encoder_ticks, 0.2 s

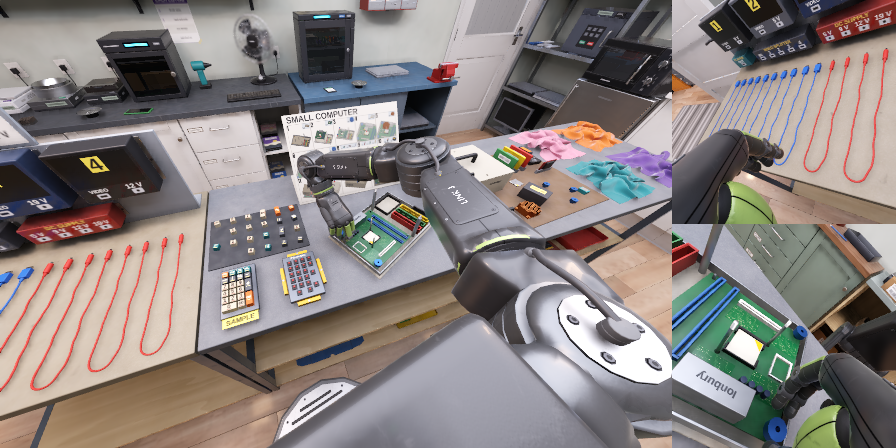R joints 85 28 -109 59 -71 105 19, 480 -259 37, 0 0 -100, -98 -20 0, 28, tips 15 25 124, 24 69 125, 7 68 125, -10 40 66, -21 40 59. L joints -11 66 40 129 55 -104 48, 349 471 220, 0 0 -100, -82 -57 1, 96, tips 15 12 123, 21 -106 124, 4 -106 125, -13 -107 122, -28 -104 102. Torso joints 464. Base. Head -28 48. Camera 93 -35 571, 59 -32 -74, -47 -88 0
3020,2361,806,2718,1246,3237,2259,28,15,25,124,24,69,125,7,68,125,-10,40,66,-21,40,59,1918,2802,2509,3516,2669,867,2590,96,15,12,123,21,-106,124,4,-106,125,-13,-107,122,-28,-104,102,464,0,0,2048,1729,2593

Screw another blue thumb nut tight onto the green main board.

3042,2353,774,2802,1148,3236,2107,28,15,25,124,24,69,125,7,68,125,-10,40,65,-21,39,60,1918,2802,2508,3517,2669,867,2590,96,15,12,123,21,-106,124,4,-106,125,-13,-107,122,-28,-104,102,464,0,0,2048,1729,2593
